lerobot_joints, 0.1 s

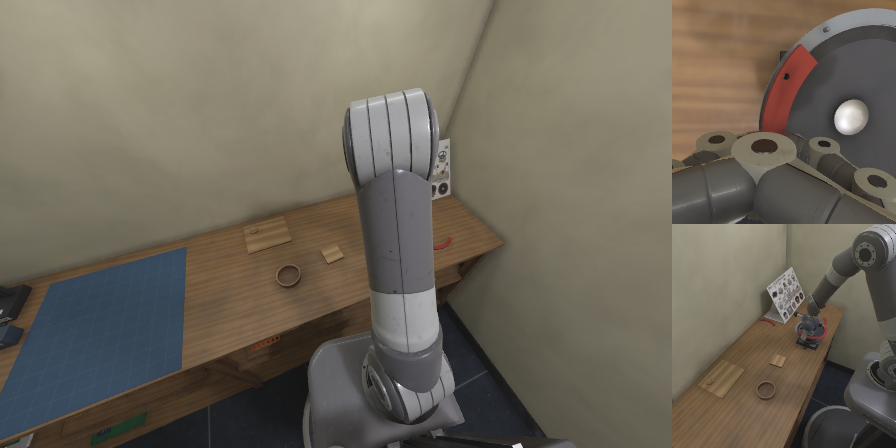R joints -14 25 -31 128 12 23 45, 500 -147 136, 15 -16 -97, 14 -97 18, 6, tips 0 -24 167, 30 -52 59, 0 5 174, -30 -53 56. Torso joints 817. Base. Camera 16 141 864, 64 -13 -75, -20 -98 0
{"j1.pos": -13.8, "j2.pos": 25.2, "j3.pos": -31.5, "j4.pos": 128.2, "j5.pos": 12.2, "j6.pos": 22.8, "j7.pos": 45.2, "grip.pos": 4, "thumb_x.pos": 0.0, "thumb_y.pos": -23.8, "thumb_z.pos": 167.0, "index_x.pos": 30.3, "index_y.pos": -51.5, "index_z.pos": 58.9, "middle_x.pos": 0.0, "middle_y.pos": 5.1, "middle_z.pos": 173.7, "ring_x.pos": -30.3, "ring_y.pos": -52.9, "ring_z.pos": 56.4, "t1.pos": 817.4, "forward.pos": 0.0, "left.pos": 0.0, "turn_left.pos": 0.0}

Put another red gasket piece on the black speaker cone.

{"j1.pos": -14.4, "j2.pos": 26.2, "j3.pos": -31.7, "j4.pos": 128.3, "j5.pos": 12.7, "j6.pos": 21.9, "j7.pos": 46.2, "grip.pos": 0, "thumb_x.pos": 0.0, "thumb_y.pos": -18.5, "thumb_z.pos": 164.9, "index_x.pos": 30.3, "index_y.pos": -49.1, "index_z.pos": 54.6, "middle_x.pos": 0.0, "middle_y.pos": -2.9, "middle_z.pos": 169.5, "ring_x.pos": -30.3, "ring_y.pos": -50.2, "ring_z.pos": 52.0, "t1.pos": 817.4, "forward.pos": 0.0, "left.pos": 0.0, "turn_left.pos": 0.0}
